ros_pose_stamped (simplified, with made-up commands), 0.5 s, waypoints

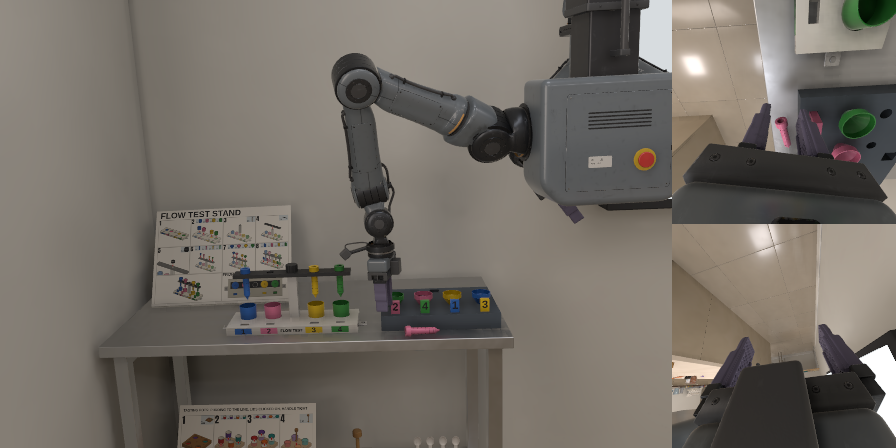R 214 -22 255, -11 -57 -81, 98 -18 0, 94. L 77 495 83, 0 -3 -100, 95 -32 1, 37. Camera -1440 618 606, 98 -1 -20, -2 -100 -5
right_pose: {position: {x: 0.2138, y: -0.0222, z: 0.2553}, orientation: {x: 0.733, y: 0.608, z: -0.236, w: 0.194}}
right_gripper: {position: 0.0940}
left_pose: {position: {x: 0.0766, y: 0.4953, z: 0.0835}, orientation: {x: 0.814, y: 0.581, z: -0.010, w: 0.011}}
left_gripper: {position: 0.0375}

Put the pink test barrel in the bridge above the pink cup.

right_pose: {position: {x: 0.2138, y: -0.0222, z: 0.2552}, orientation: {x: 0.732, y: 0.609, z: -0.236, w: 0.194}}
left_pose: {position: {x: 0.0618, y: 0.4583, z: 0.0527}, orientation: {x: 0.668, y: 0.720, z: -0.129, w: 0.136}}
